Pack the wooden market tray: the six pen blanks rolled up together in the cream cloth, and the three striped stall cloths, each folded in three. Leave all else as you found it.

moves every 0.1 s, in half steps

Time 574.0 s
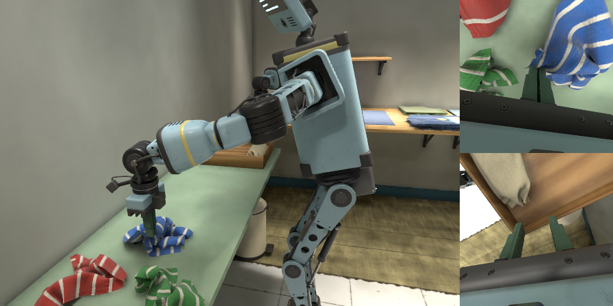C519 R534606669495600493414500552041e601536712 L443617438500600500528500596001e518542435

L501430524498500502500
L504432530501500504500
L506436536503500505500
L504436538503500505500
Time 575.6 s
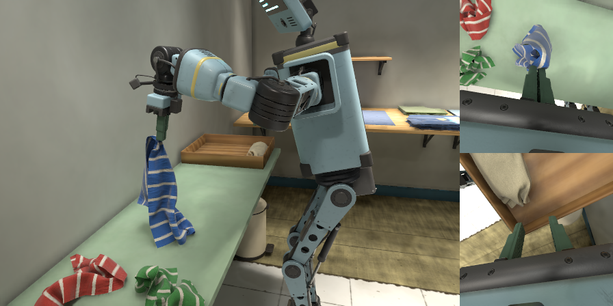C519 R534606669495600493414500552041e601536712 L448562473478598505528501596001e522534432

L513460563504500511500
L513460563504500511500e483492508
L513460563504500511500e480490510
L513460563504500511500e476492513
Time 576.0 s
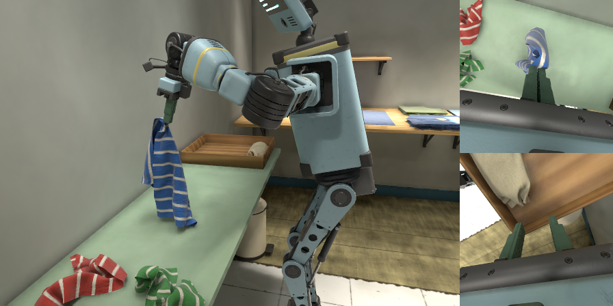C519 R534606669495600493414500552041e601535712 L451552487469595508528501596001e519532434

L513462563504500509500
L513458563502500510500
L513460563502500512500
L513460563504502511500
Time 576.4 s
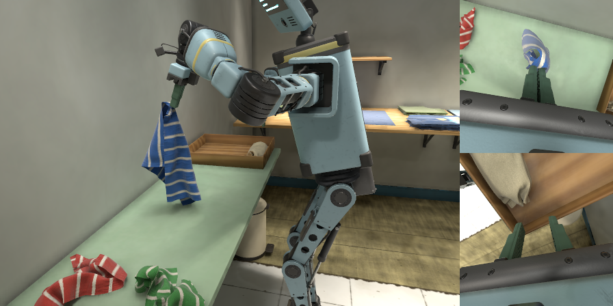C519 R534606669495600493414500552041e601535712 L455544501462592510527501596001e511531439

L513460561504502511500
L513460563504500511500
L513460561502500510500e460480533
L510468547502500508500
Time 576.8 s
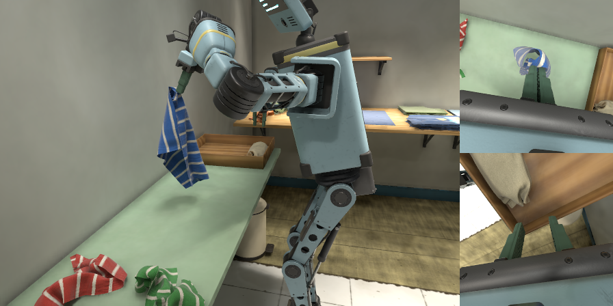C519 R534606669495600493414500552041e601535712 L458535515454588513528501596001e502528446

L507480531501500506500
L503490516
hold
hold
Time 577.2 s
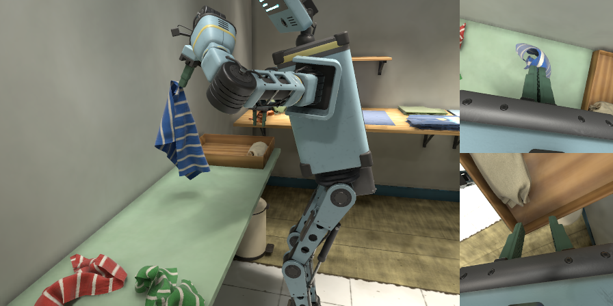C519 R534606669495600493414500552041e601535712 L459532519452587513528501596001e499526449

hold
hold
hold
hold
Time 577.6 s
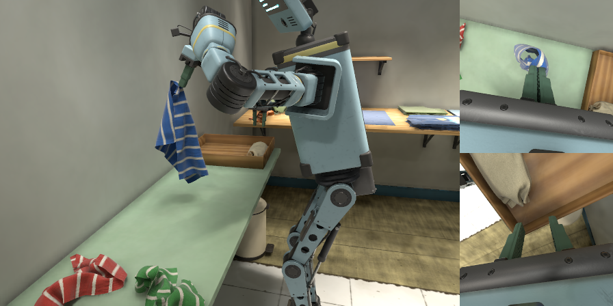C519 R534606669495600493414500552041e601535712 L459532519452587513528501596001e499526449

hold
hold
hold
hold
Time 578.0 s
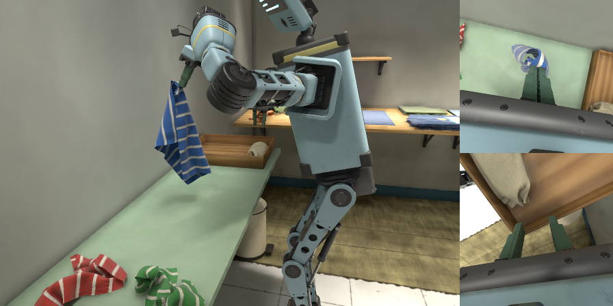C519 R534606669495600493414500552041e601535712 L459532519452587513528501596001e499526449

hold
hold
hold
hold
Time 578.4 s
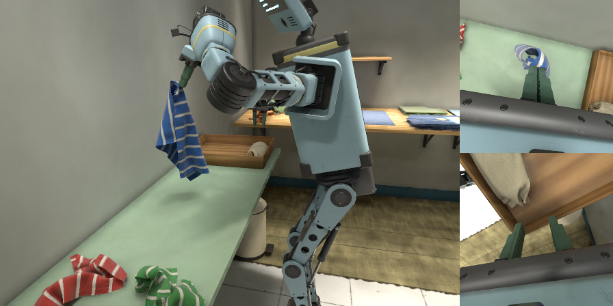C519 R534606669495600493414500552041e601535712 L459532519452587513528501596001e499526449

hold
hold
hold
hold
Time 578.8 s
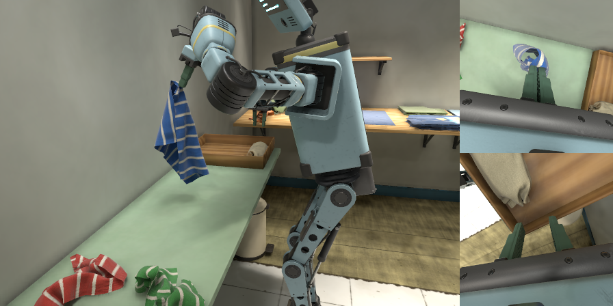C519 R534606669495600493414500552041e601535712 L459532519452587513528501596001e499526449

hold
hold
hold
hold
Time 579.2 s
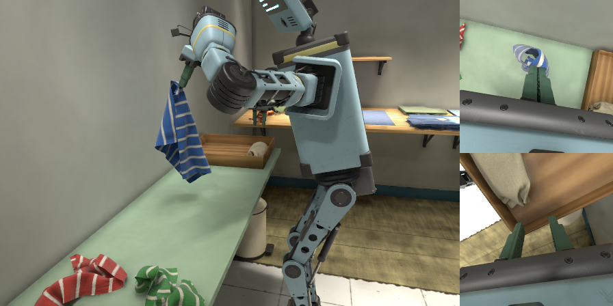C519 R534606669495600493414500552041e601535712 L459532519452587513528501596001e499526449

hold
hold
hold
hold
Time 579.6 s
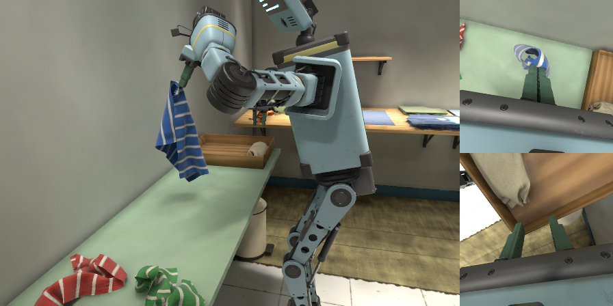C519 R534606669495600493414500552041e601535712 L459532519452587513528501596001e499526449

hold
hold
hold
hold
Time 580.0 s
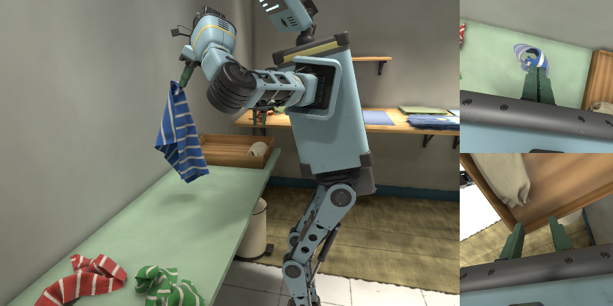C519 R534606669495600493414500552041e601535712 L459532519452587513528501596001e499526449

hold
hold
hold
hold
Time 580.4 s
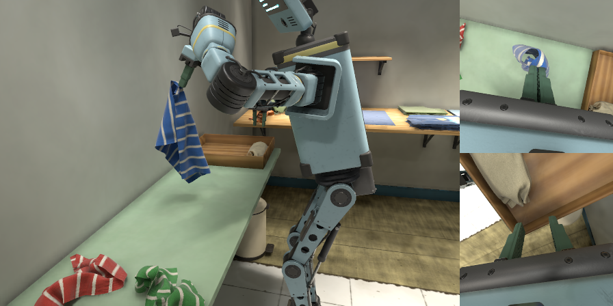C519 R534606669495600493414500552041e601535712 L459532519452587513528501596001e499526449

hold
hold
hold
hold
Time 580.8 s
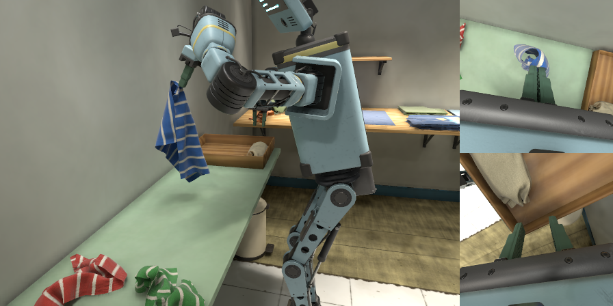C519 R534606669495600493414500552041e601535712 L459532519452587513528501596001e499526449

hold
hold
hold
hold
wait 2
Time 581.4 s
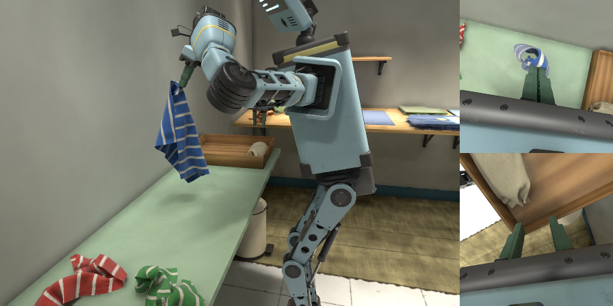C519 R534606669495600493414500552041e601535712 L459532519452587513528501596001e499526449

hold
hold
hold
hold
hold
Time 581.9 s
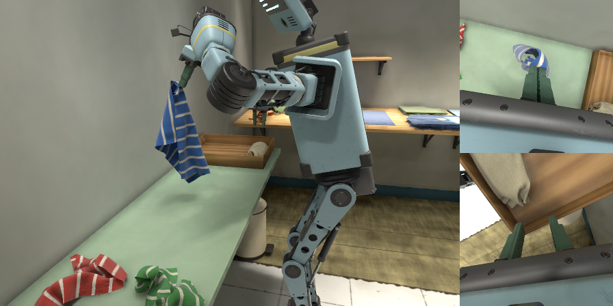C519 R534606669495600493414500552041e601535712 L459532519452587513528501596001e499526449

R485498487498504500505 L501500504504496499500
R466494473495506503500 L500500508508492498500
R449490460493508506500 L499500513510488498500
R439486452491510506500e428484499 L499500515512484498500
